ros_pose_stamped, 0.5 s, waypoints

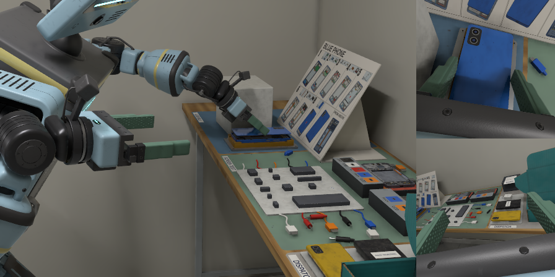R 373 -396 297, 85 53 -7, 52 -85 -8, 110. L 564 548 53, 74 16 -65, 22 -98 1, 75. Base. Camera 471 -1390 585, -3 96 -28, 100 3 1
right_pose: {position: {x: 0.3733, y: -0.3956, z: 0.2972}, orientation: {x: -0.711, y: -0.170, z: -0.648, w: 0.214}}
right_gripper: {position: 0.1100}
left_pose: {position: {x: 0.5639, y: 0.5477, z: 0.0533}, orientation: {x: -0.903, y: -0.102, z: -0.414, w: 0.042}}
left_gripper: {position: 0.0749}
base: {forward: 0.0000, left: 0.0000, turn_left: 0.000}

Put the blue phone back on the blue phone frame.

right_pose: {position: {x: 0.3735, y: -0.3947, z: 0.2973}, orientation: {x: -0.711, y: -0.171, z: -0.647, w: 0.214}}
left_pose: {position: {x: 0.5635, y: 0.5461, z: 0.0456}, orientation: {x: -0.904, y: -0.100, z: -0.413, w: 0.042}}
left_gripper: {position: 0.0701}
base: {forward: -0.0001, left: -0.0004, turn_left: 0.000}
